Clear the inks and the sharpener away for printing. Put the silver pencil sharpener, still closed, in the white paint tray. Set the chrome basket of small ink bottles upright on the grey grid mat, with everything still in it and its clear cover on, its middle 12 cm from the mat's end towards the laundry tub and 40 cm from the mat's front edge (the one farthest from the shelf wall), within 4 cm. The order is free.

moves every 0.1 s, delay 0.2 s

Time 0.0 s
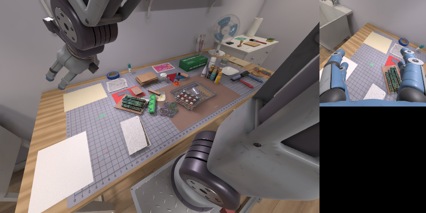C546 R427547338433560544546487588126t518426647i518574647m482574647r482426647e539467265

hold
B500497500
B500489500
B500478500
B501466499
B501456499
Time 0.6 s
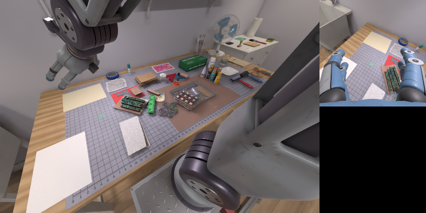C546 R427547338433560544546487588126t518426647i518574647m482574647r482426647e539467265

B501447499
B501440500
B501435500
B501431499
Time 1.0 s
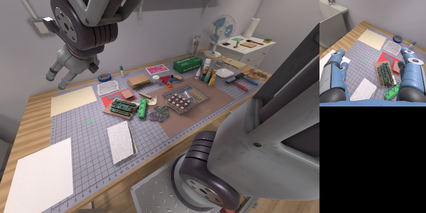C546 R427548338433560544546487588126t518426647i518574647m482574647r482426647e539467264

B502430499
B502430499
B501432499
B501435499
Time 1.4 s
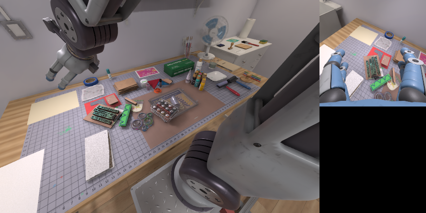C546 R427548338433560544546487588126t518426647i518574647m482574647r482426647e539467265

B501441499
B501449500
B501458500
B501468500
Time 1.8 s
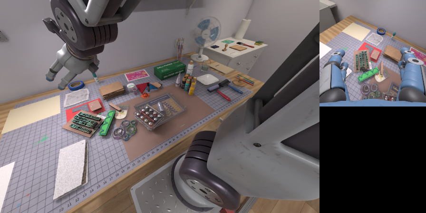C546 R426547338433560544546487588126t518426647i518574647m482574647r482426647e539467265

B501479499
B500490500
hold
hold
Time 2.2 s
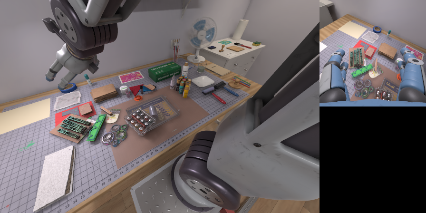C546 R426548338433560544546487588126t518426647i518574647m482574647r482426647e539467264

hold
hold
hold
R508508508498503498500t500503500i500498500m500498500r500502500
R517517517496506495500t500506500i500494500m500494500r500506500
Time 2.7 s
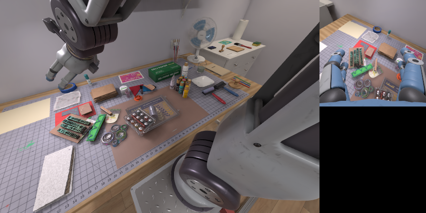C546 R427547338433560544546487588126t518426647i518574647m482574647r482426647e539467265

R525526525493508493500t500509500i500491500m500491500r500509500
R531530528492509492500t500510500i500490500m500490500r500510500
R536533529490510491500t500509500i500490500m500490500r500510500
R539533527490511491500t500507500i500490500m500490500r500510500
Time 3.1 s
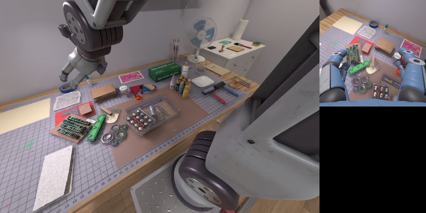C546 R434555345441568544552490585115t518434647i518566647m482566647r482434647e535467267

R541533525489511492500t500505500i500489500m500489500r500511500
R543533522488511493500t500505500i500489500m500489500r500511500
R545533519486511493500t500506500i500489500m500489500r500511500
R546533515485512494500t500507500i500489500m500489500r500511500
